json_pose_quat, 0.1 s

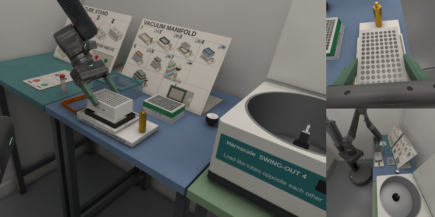R 433 173 905, 47 -58 -67, -78 -63 0, 82. Base. Camera 368 -595 1281, 29 84 -47, 96 -28 9
{"arm": {"position": [0.433, 0.173, 0.905], "rotation": [0.176, 0.824, -0.393, 0.367], "gripper": 0.082}, "base": [0.000, 0.000, 0.000]}

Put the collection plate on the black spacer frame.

{"arm": {"position": [0.433, 0.174, 0.902], "rotation": [0.175, 0.825, -0.393, 0.367], "gripper": 0.073}}
